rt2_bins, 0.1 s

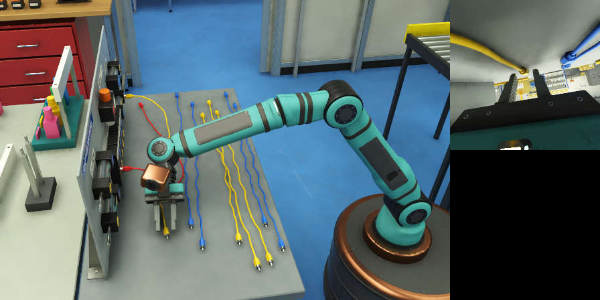R 883 429 873, -17 81 -57, -98 -20 0, 33. Camera 617 1256 1803, 9 -79 -61, -99 -11 0

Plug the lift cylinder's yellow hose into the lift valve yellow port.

0 128 129 127 128 128 128 179
